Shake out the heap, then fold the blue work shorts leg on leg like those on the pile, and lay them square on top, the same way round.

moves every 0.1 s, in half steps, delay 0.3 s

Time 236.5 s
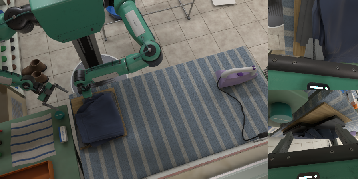C568 R389785343572564473536500593110e270702368 L431779348503600492529491405003e517700373

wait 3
L498500508495500510500
L493502512493500520500e533512518
L491506516493500526500
L489508519493500528500
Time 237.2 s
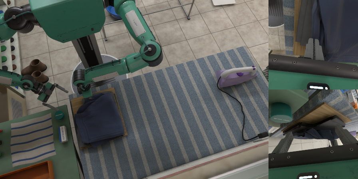C568 R389785343572564473536500593110e270702368 L431779348502600491529491405003e519700373

L489510521493500528500
L491510522491500526500
L491512520493500522500
L493512518495502516500
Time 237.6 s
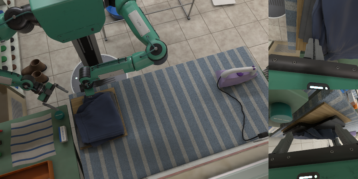C568 R389785343572564473536500593110e270703369 L429781351484598486531492405003e528706379

L497514512498502508500
L504516508
L506516506
L510516507
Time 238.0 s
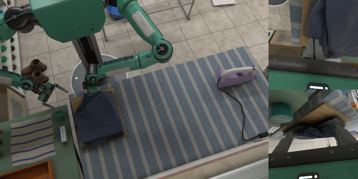C568 R389785343572564473536500593110e270703369 L427784355470594482532492406003e533712384

L510516507500500498500
L508514506502500494500
hold
L502500502
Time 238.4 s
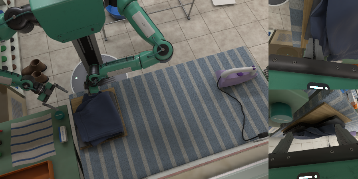C568 R389785343572564473536500593110e270703369 L428788355470594482532492406003e533714385

hold
hold
L506506504500498494500
L510512507503498490500
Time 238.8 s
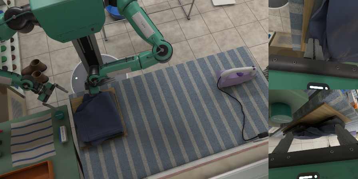C568 R389785343572564473536500593110e270703369 L429789356472594483531492405003e533714384

L510512507503500488500
L508510506503500486500
L506508506503500490500
L502504504502500494514e487492489
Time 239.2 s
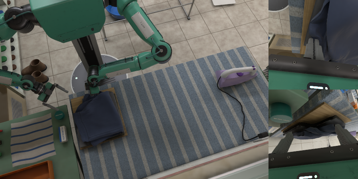C568 R389785343572564473536500593110e270703369 L430791356478596484532491406003e531714383

hold
L502498504500500498519
L502496504
L500492504502500496503
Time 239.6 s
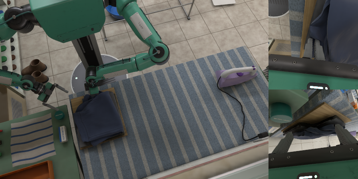C568 R389785343572564473536500593110e270702368 L431793357483597485531491405017e528713381

L500484504502500494500
L500474502502500492505
L498460496503500490500
L497448490503500488506
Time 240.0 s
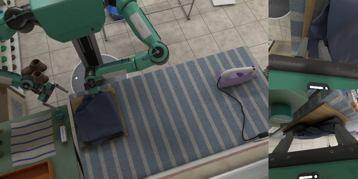C568 R389785343572564473536500593110e270702368 L431791357486598486531491405028e527711380

L493442486505500486500
L489440481505500486505
L489446481505500486500
L493456484503500488500
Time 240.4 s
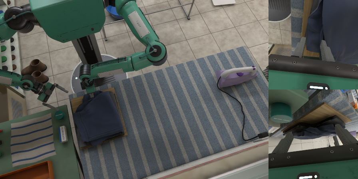C568 R389785343572564473536500593110e270702368 L429779354496599489530491405044e522704375

L495470490502500492500e477472487
L498480494
L500490500
hold
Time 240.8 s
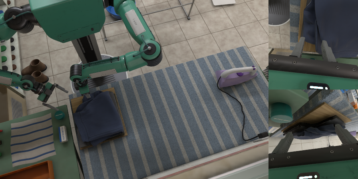C568 R389785343572564473535500593110e270703369 L427772351503600492529491405044e516696372

hold
hold
hold
hold
hold
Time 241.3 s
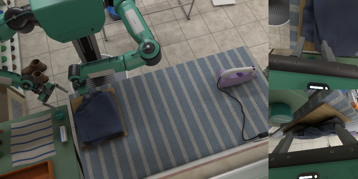C568 R389785343572564473536500593110e270703369 L427771350503600492529491405044e515695371

hold
Re500508506
hold
Re498510508
hold
Re497512510
hold
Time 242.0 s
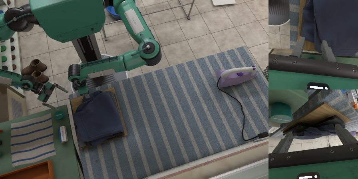C568 R389785343572564473536500593110e269704370 L427771350503600492529491405044e515695371

Re498510508
hold
Re498510508
Re499514510
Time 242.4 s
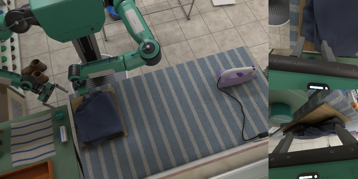C568 R389785343572564473536500593110e269706372 L427771350503600492529491405044e515695371

hold
Re497512510
hold
Re497514512
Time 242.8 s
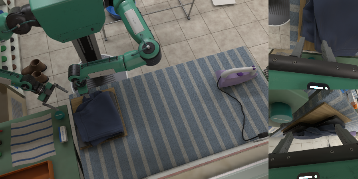C568 R389785343572564473536500593110e268708374 L427771350503600492529491405044e515695371

R498498500 L500500502498500500489
R488498501500498498500 L494504502492502500500
R476496497498496498500 L488506501486502497500
R462496496498496498500 L486508499478504495500
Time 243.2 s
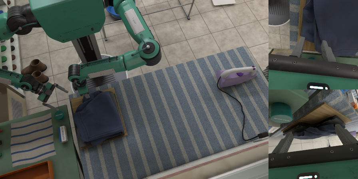C568 R389785343572565473536499593110e267710376 L427771350503600491530491405041e515695371

R452496496498494498500 L484508497474504493500
R450496495500494498500 L484508497472504493500
R456496496500494496500 L482510499472504493500
R464496498 L480512499472504495500
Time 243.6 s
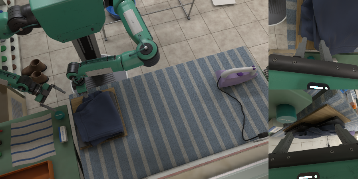C568 R383784342573563474533500594110e265700377 L425773350506598479527479406033e510694369

R478498501498498500500 L482510499474504495500
R492498504498498500500 L484510497474504493500
R500498504 L484512497472504493500
L486516495472502493500
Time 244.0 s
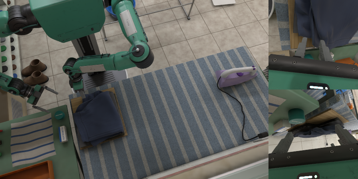C568 R373784340575561477530500595110e265691378 L420775349510590458522457413033e503695367

L488518495474500493500
L488520493474500493500e450514491
L488522493472500495500
L490520491472500495500e466542500
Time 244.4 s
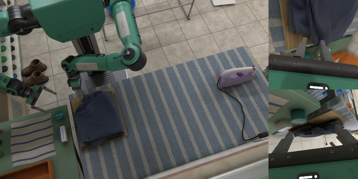C568 R373784340576561477529500596110e265691378 L417778347513581442518441422033e493697364

L492518492472500495500e474556505
L497520490474500495500e476550505
L497518488480500495500e484544505
L499518484490500497500e500536506
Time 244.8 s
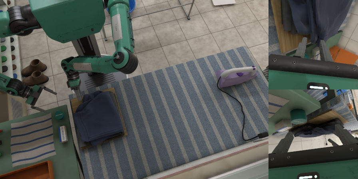C568 R373784340576561477529500596110e265691378 L414783345517565426515424437033e485705364

L505514486e510526507
L504506492
hold
L500498502
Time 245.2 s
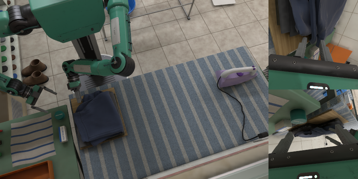C568 R373784340576561477529500596110e265691378 L414787342518557420513418444033e484713365

hold
hold
hold
R500498508
hold
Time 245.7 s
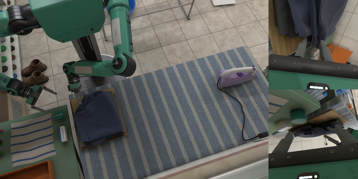C568 R373784340576561477529500596110e265691378 L414788341518557420513418444033e484713365

R500496506500500500500
hold
hold
hold
L502500498
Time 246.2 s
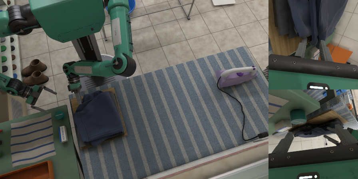C568 R373784340576561477529500596110e265690378 L414788341518557420513418444033e484713365

L502500492498500498500
L505500486e506506502
L507500482500500500496e514512505
L509500482
L507500484500500500492
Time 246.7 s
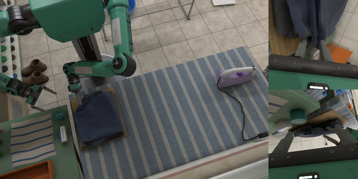C568 R373784340576561477529500596110e265690378 L414788339519557420512418445033e485713365

L505498488
L502498494
hold
hold
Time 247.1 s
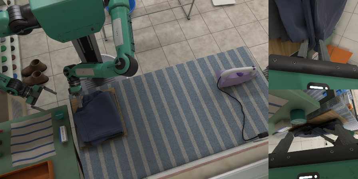C568 R373784340576561477529500596110e265690378 L415789335519557420513418444025e487714365

L502498502
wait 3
L502500500500500502491
L504500498500500502475
L502500498
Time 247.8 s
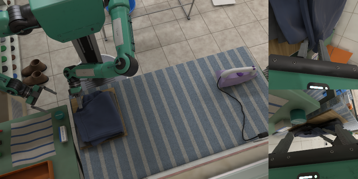C568 R373784340576561477529500596110e265690378 L416789335519557420512418444025e487714365

hold
hold
hold
hold
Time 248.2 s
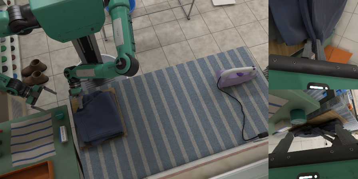C568 R373784340576561477529500596110e265690378 L416789334518557420513418444010e488714366

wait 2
L504492504
L504484508
L503480512
R500498506 L501482516
L501486522494508498500
L501490526490514497500
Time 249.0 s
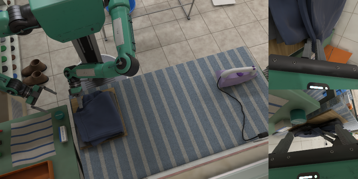C568 R373784340576561477529500596110e265690378 L416786335518557420513418444010e489713365

L501496526492510500500
L503498524496504500500
L501500520
L499500514
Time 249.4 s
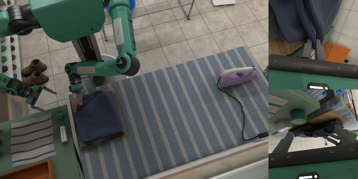C568 R373784340576561477529500596110e265690378 L416785340513553417509415447010e489712365

hold
hold
hold
hold
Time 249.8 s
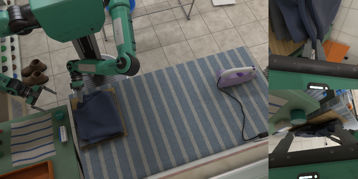C568 R373784340576561477529500596110e265690378 L416785342513553416508415448010e489713365

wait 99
L504502504
L508506506e498500500
L512508509
L514508509
L512506507500498500500
L508504506500498500510
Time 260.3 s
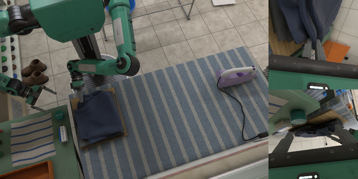C568 R373784340576561477529500596110e265690378 L417786343513553416508415448010e489713365

L504500504500500500508
L502496502500500500507
L502494500
L502494500
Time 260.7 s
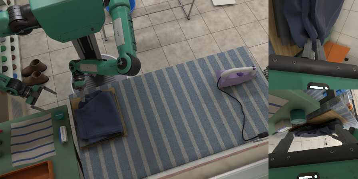C568 R373784340576561477529500596110e265690378 L419788344514553416509415448020e490714366

hold
hold
hold
hold
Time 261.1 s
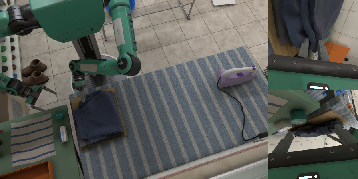C568 R373784340576561477529500596110e265690378 L419787343514553416509415448022e490713366

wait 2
L499492512
L497486520
L497484526
L496482530
L496478532
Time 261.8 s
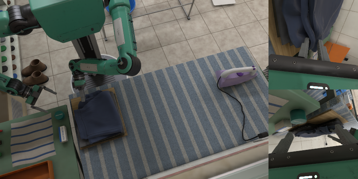C568 R373784340576561477529500596110e265690378 L419786345514553416509415448022e490713366

L496476532500500500511e492490496
L501468522510500501500
L505458512522500503517
L514448509528500505500
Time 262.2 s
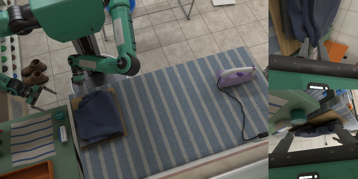C568 R373784340576561477529500596110e265690378 L418781351513553417509415447033e489712365

L520444507530500506516
L526438503532500506500
L532436502532500506516
L540438502532500506500
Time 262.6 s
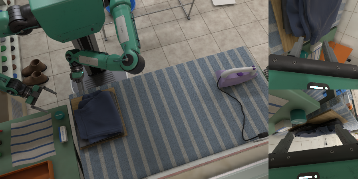C568 R373784340576561477529500596110e265690378 L420771353512569428511427432066e499705366

L546436500532500506517
L552438499530500506500
L556440497530500506511
L560442493532500506500
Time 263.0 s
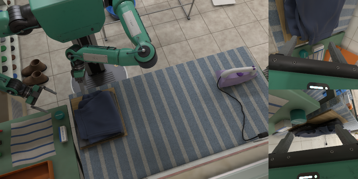C568 R373784340576561477529500596110e265690378 L430756353508586450514449415099e515696371

L563446491532500506500
L565448489532500506500
L565452487532500504500
L561458485530500504500
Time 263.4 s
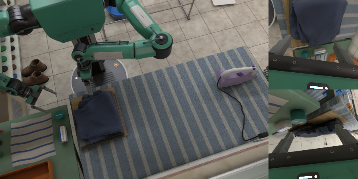C568 R373784340576561477529500596110e265690378 L443744351504596472515471405110e531689380

L555464487526500505500e527480527
L545472488522500503500
L539476490518500503500
L526484493510500501500
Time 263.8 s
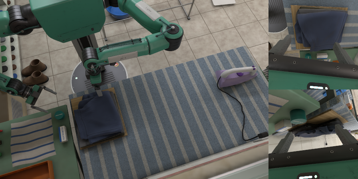C568 R373784340576561477529500596110e265690378 L454736348501600491515491402110e540685388

L518490495
L510494501
L504498502500500500500
hold
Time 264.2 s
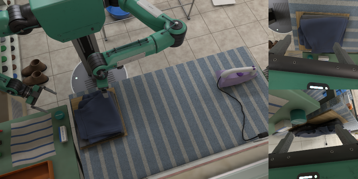C568 R373784340576561477529500596110e265690378 L460733345500600500515500401110e542684390

hold
R502484504500500504500
R504466502502498506500
R508446498503496510500
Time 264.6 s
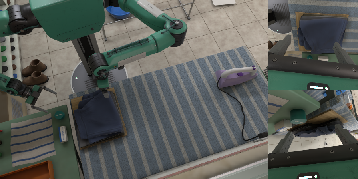C568 R373784340575562477529500596110e265690378 L460733345500600500515500401110e542684390

R512432499503496512500
R514424497503496514500
R512426495503496514500
R510426495503496514500
